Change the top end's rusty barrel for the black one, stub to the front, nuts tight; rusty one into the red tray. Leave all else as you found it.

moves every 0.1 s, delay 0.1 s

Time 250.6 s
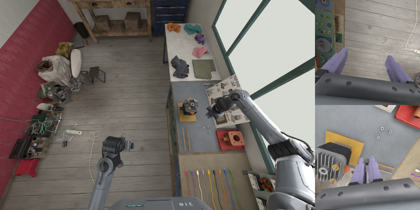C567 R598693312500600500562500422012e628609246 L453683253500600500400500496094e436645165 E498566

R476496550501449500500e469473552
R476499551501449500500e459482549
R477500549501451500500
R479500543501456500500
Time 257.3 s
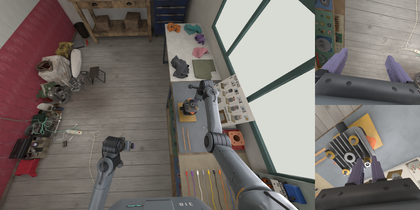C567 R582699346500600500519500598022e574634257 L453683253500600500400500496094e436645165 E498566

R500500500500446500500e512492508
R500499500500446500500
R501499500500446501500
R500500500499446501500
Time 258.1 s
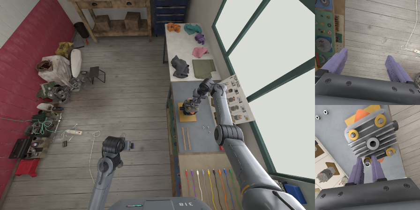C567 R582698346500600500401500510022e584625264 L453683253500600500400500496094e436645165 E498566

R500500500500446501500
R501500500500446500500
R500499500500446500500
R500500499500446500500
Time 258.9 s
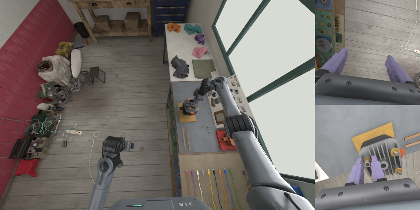C567 R582698346500600500498500400022e589613272 L453683253500600500400500496094e436645165 E498566

R500500500500445500500
R500499501500446500500
R500500500500446500500
R500500500500446500500
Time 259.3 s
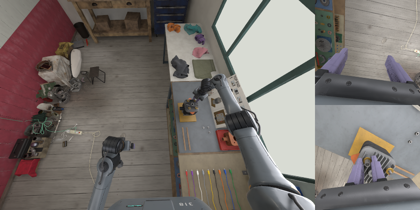C567 R582698346500600500573500431022e590609275 L453683253500600500400500496094e436645165 E498566

R500500500500449500478
R500499500500466500500
R500500500500484500500
hold
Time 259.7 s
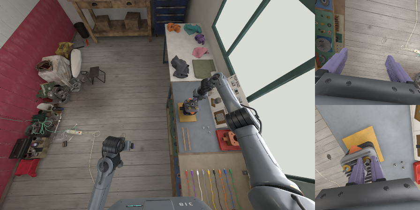C567 R582698346500600500599500486014e590607276 L453683253500600500400500496094e436645165 E498566

R500500500500499500500
hold
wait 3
R500500500500523500500
R500500500500546500500
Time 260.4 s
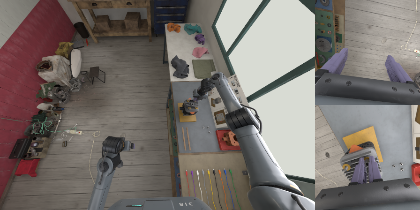C567 R582698346500600500599500489012e590607276 L453683253500600500400500496094e436645165 E498566

R500500500500554500500
R500500500500555500500
R500500500500555500500
R500500500500555500500
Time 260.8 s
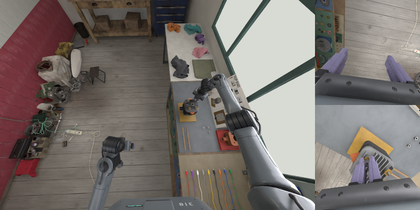C567 R582698346500600500564500423012e590609275 L453683253500600500400500496094e436645165 E498566

R500500500500555500500e499510494
R500500500500555500500
R500500500500555500500
R500500500500555500500
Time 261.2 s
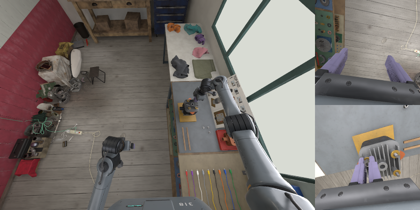C567 R582698346500600500486500401012e589613273 L453683253500600500400500496094e436645165 E498566

R500500500500554500500
R500500500500554500500
R500500500500555500500e494515490
R500500500500555500500
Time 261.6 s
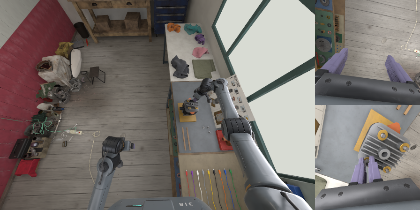C567 R582698346500600500417500444012e588617270 L453683253500600500400500496094e436645165 E498566

R500500500500555500500
R500500500500554500500
R500500500500554500500
R500500500500555500500
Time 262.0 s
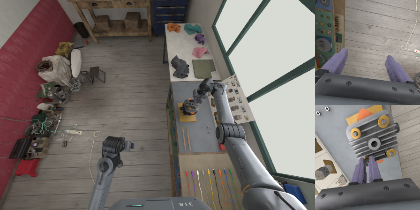C567 R582699346500600500403500523012e584624265 L453683253500600500400500496094e436645165 E498566

R500500500500555500500
R500500500500555500500
R500500500500555500500
R500500500500554500500
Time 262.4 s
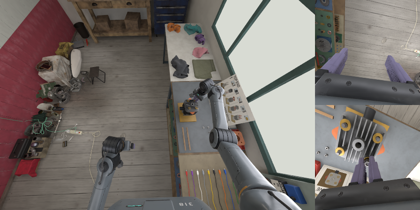C567 R582699346500600500453500588012e579630260 L453683253500600500400500496094e436645165 E498566

R500500500500554500500
R500500500500555500500
R500500500500554500500
R500500500500554500500
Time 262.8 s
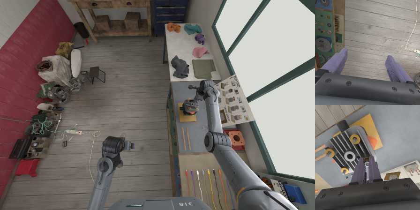C567 R582699346500600500533500594012e574634257 L453683253500600500400500496094e436645165 E498566

R500500500500555500500
R500500500500555500500
R500500500499554500500
R500500500499551500510
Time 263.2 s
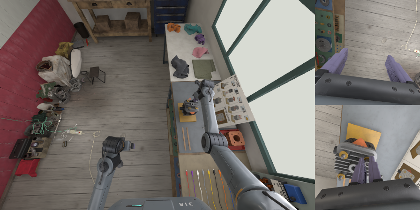C567 R582699346500600500592500538012e570634257 L453683253500600500400500496094e436645165 E498566

R500500500500534500500e492493509
R500500500500516500500
hold
hold
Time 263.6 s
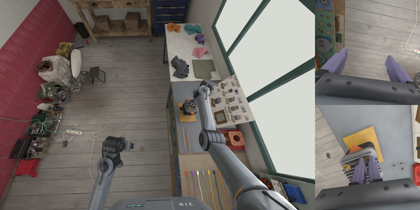C567 R582699346500600500599500486016e567632260 L453683253500600500400500496094e436645165 E498566

hold
hold
hold
R500500500500477500500
R500500500500454500500
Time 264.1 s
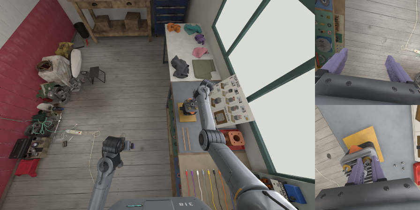C567 R582699346500600500599500486022e567632260 L453683253500600500400500496094e436645165 E498566

R501500500500446500500
R501500500500445500500
R500500500500446500500
R500500500500446500500
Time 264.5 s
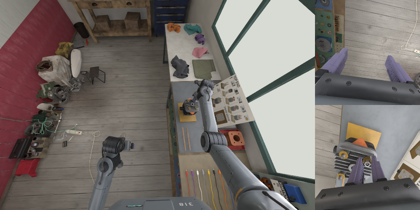C567 R582699346500600500582500558022e570634258 L453683253500600500400500496094e436645165 E498566

R500500500500446501500
R501500500500446501500
R500500500500446501500
R500500500500446501500
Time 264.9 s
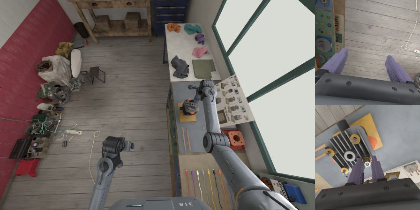C567 R582699346500600500512500599022e573634257 L453683253500600500400500496094e436645165 E498566

R500500500500446500500e511494505
R500500500500446500500
R500499500500446501500
R500500500500446501500
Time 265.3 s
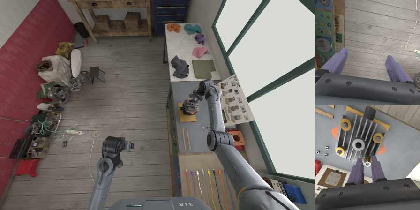C567 R582699346501600500435500576022e577632259 L453683253500600500400500496094e436645165 E498566

R500500500500446500500
R500500501500446500500
R500500500500446501500e514482514
R500500500499446501500
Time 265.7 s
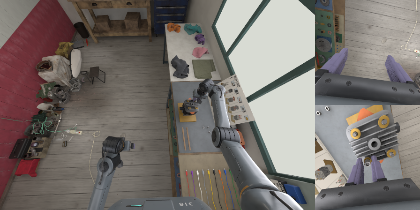C567 R582699346500600500400500503022e582627263 L453683253500600500400500496094e436645165 E498566

R500499500500446500500
R500499500500446500500
R501500499500446500500
R500500501500446500500
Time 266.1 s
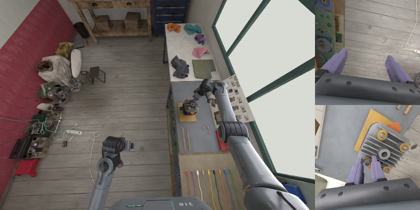C567 R582699346500600500430500428022e587620268 L453683253500600500400500496094e436645165 E498566

R500500500500446500500
R500499500500446500500
R501500500500446500500
R500500500500446500500
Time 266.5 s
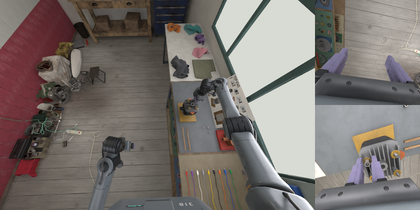C567 R582699346500600500506500400022e589614272 L453683253500600500400500496094e436645165 E498566

R499500500500446500500
R500500500500446500500
R500499501500445500500
R500500500500449500478
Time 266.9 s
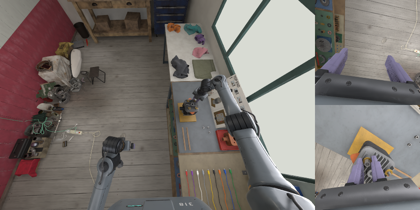C567 R582699346500600500577500436022e590610274 L453683253500600500400500496094e436645165 E498566

R500500500500466500500
R500500500500484500500
R499499500500495500500
R500500500
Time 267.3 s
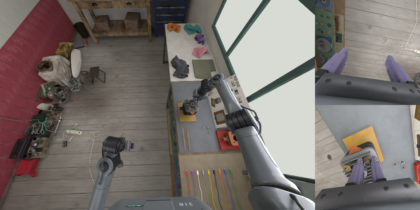C567 R582699346500600500599500484014e590608276 L453683253500600500400500496094e436645165 E498566

hold
hold
hold
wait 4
R501500500
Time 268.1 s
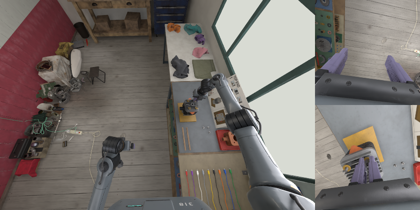C567 R582699346500600500599500485012e590608276 L453683253500600500400500496094e436645165 E498566

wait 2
R501500500500522500500e500505498
R501500500500545500500
R501500500499554500500
R501500500499555500500
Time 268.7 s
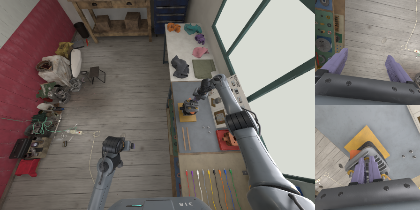C567 R582699346500600500584500445012e590609275 L453683253500600500400500496094e436645165 E498566

R501500500500554500500
R501500500500554500500
R501500500500554500500e498512492
R501500500500554500500
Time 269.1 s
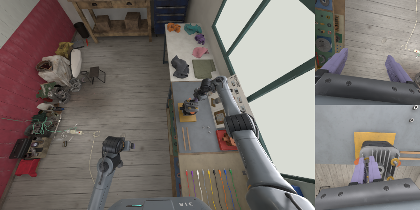C567 R582699346500600500516500401012e590612273 L453683253500600500400500496094e436645165 E498566

R501500500500554500500
R501500500500554500500
R501500500500554500500
R501500500500554500500
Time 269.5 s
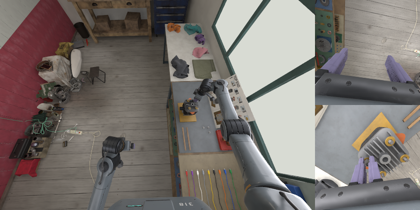C567 R582699346500600500438500421012e588618269 L453683253500600500400500496094e436645165 E498566

R501500500499554500500
R501500500499554500500
R501500500500554500500
R501500500500554500500
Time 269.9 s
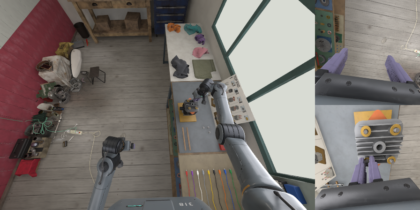C567 R582699346500600500400500492012e585624266 L453683253500600500400500496094e436645165 E498566

R501500500500554500500
R501500500500554500500
R501500500500553500500
R501500500500554500500
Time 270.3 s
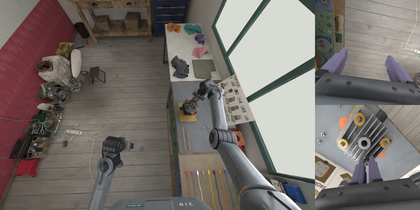C567 R582699346500600500427500568012e579630260 L453683253500600500400500496094e436645165 E498566

R501500500500554500500
R501500500500553500500
R501500500500553500500
R501500500500554500500
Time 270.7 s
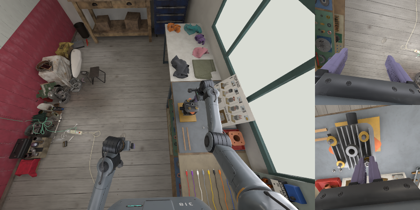C567 R582699346500600500500500600012e574634257 L453683253500600500400500496094e436645165 E498566

R501500500500554500500
R501500500500554500500
R501500500500553500500
R501500500499553500500e495498504
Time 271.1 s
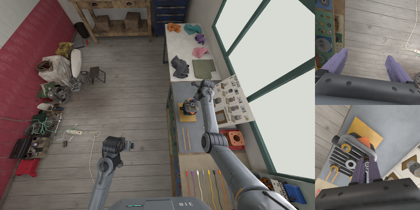C567 R582699346500600500574500568012e571634257 L453683253500600500400500496094e436645165 E498566

R501500500499554500500
R501500500500554500500
R501500500500554500500e489488513
R501500500500551500500e485481520
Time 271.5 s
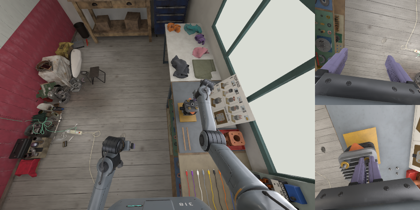C567 R582699346500600500600500493012e568633259 L453683253500600500400500496094e436645165 E498566

R501500500499532500500
R501500499499512500500
hold
hold
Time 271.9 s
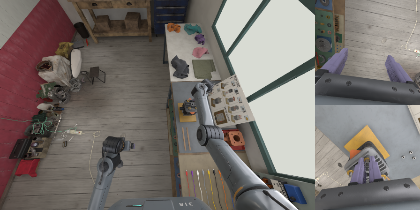C567 R582699346499600500590501456014e564628264 L453683253500600500400500496094e436645165 E498566

R501500499500500499513
hold
hold
hold
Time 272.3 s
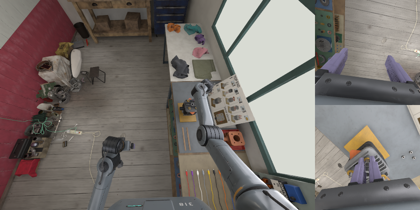C567 R582699346500600500590500455013e564628264 L453683253500600500400500496094e436645165 E498566

hold
hold
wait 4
R499500501
hold
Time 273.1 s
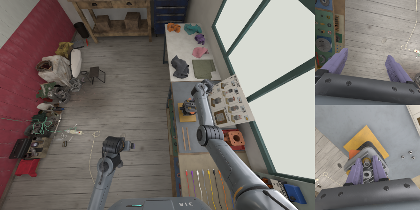C567 R582699346500600500590500456026e564628264 L453683253500600500400500496094e436645165 E498566

hold
hold
R501490499500490500500
R502481497500478500500
R507482488500468500500
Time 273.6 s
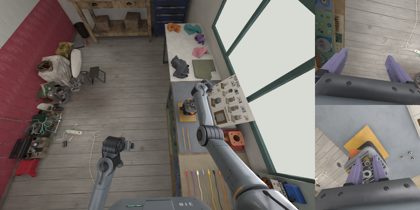C567 R582697346500600500592500461026e564628264 L453683253500600500400500496094e436645165 E498566

R513488477500460501500
R520495466500454501500
R524498459500450500500
R526499455499448500500
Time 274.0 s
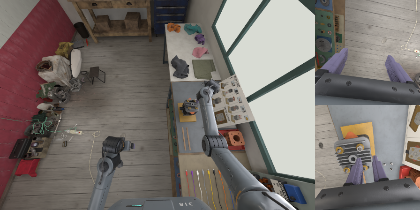C567 R587691337500600501598500518026e573638252 L453683253500600500400500496094e436645165 E498566

R526500456499447500500
R525503459500448501500
R522508462500448501500
R519515467500448500500
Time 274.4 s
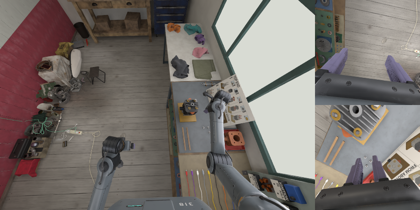C567 R599692318500600500556500583026e578647232 L453683253500600500400500496094e436645165 E498566

R516521473500448500500
R513528478500448500500
R511535482500448500500
R508542487500448500500
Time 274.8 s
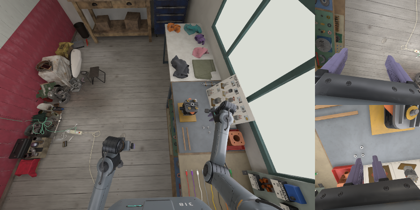C567 R606700306500600500480500598026e573650222 L453683253500600500400500496094e436645165 E498566

R506546491500448500500
R504549492500448500500
R504549493501449500500e525498498
R503546494501453500500
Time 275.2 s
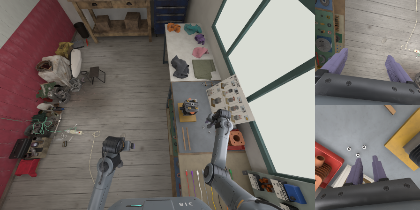C567 R609721301500600499416500554026e575650220 L453683253500600500400500496094e436645165 E498566

R504541494500459500500
R502531496500474500500
R501521498501489500500
R500510500
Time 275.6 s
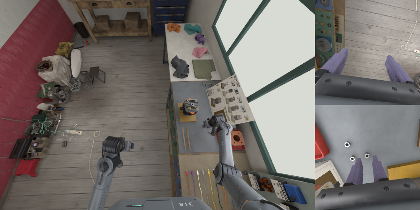C567 R610738299500600499400500498026e587648221 L453683253500600500400500496094e436645165 E498566

hold
hold
R500500500
R500502500
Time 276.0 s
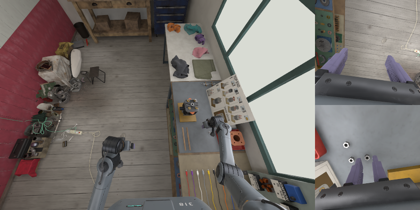C567 R610741299500600500400500495026e588648222 L453683253500600500400500496094e436645165 E498566

R501507501
R501512501
R500514501
R500514500
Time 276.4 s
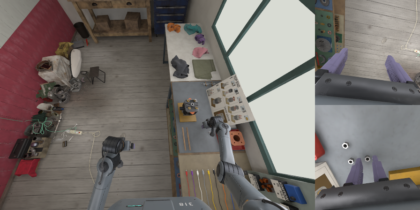C567 R611744299500600500400500496026e589647224 L453683253500600500400500496094e436645165 E498566

R500511500
R501508500
hold
hold
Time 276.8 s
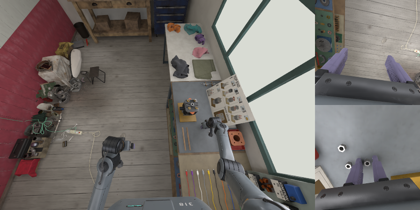C567 R610749299500600500400500496026e590646227 L453683253500600500400500496094e436645165 E498566

hold
R500500500500500500474
hold
hold
hold
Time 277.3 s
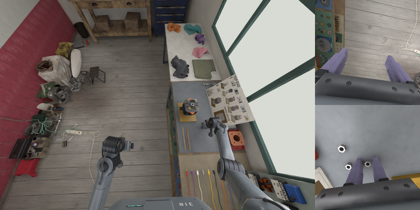C567 R611749299500600500400500496026e590646227 L453683253500600500400500496094e436645165 E498566

R500500500
hold
hold
hold
R499490500500490500500
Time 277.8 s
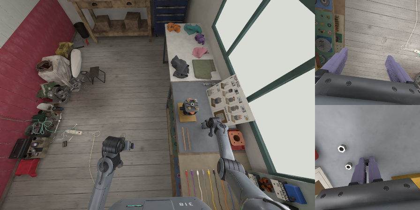C567 R611749299500600500400500496012e590646227 L453683253500600500400500496094e436645165 E498566

R498478501500478500500
R497465503500466500500
R494455505499456501500
R493450506499450501500
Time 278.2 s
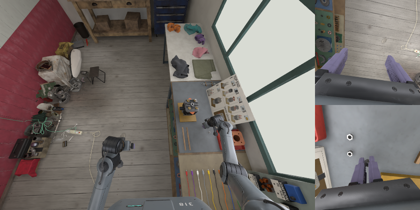C567 R609737300500600501409500458012e592646223 L453683253500600500400500496094e436645165 E498566

R493449506500449501500
R492452506499452500500e494498515
R492454506499455500500e474501525
R491460508500458501500e449504530
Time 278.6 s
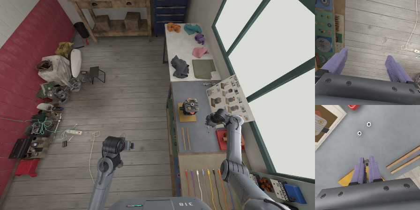C567 R606716302500600500462500408012e593645225 L453683253500600500400500496094e436645165 E498566

R491467507499462500500e439502530
R489472505499465500500e444497527
R486472509499461500500e456494521
R480472513499454499500e465494514
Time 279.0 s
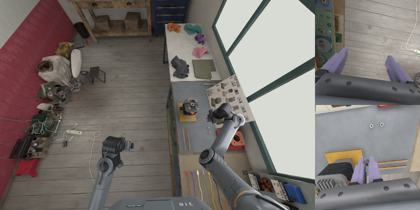C567 R602701305499600501518501402012e570646236 L453683253500600500400500496094e436645165 E498566

R473475518500450500500e476495508
R468482522500449500500e486497504
R465489525500449500500e496499503
R460496528500449500500e502499504
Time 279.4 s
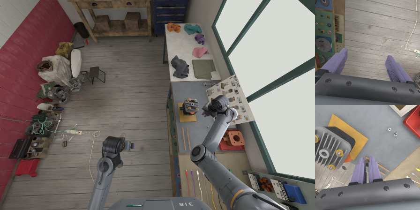C567 R590692314500600500581500441012e559644241 L453683253500600500400500496094e436645165 E498566

R459499529500450501500e505496509
R460500528500451501500e505492516
R467501523501460501500
R477502516501472501500
